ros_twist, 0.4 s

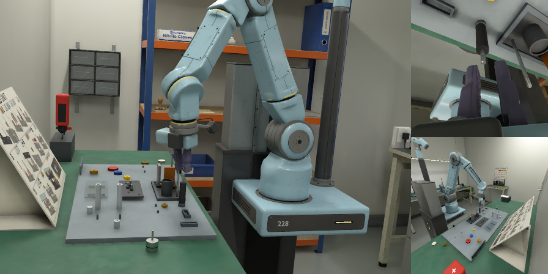R 196 -327 113, -9 10 -99, -76 -65 0, 16. Base. Camera 1244 -527 383, -96 23 -18, 22 97 6

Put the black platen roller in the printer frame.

twist: {linear: {x: 0.000, y: 0.000, z: -0.036}, angular: {x: 0.00, y: 0.00, z: 0.00}}
gripper: {position: 0.016}
cmd_vel: {linear: {x: 0.000, y: 0.000}, angular: {z: 0.000}}
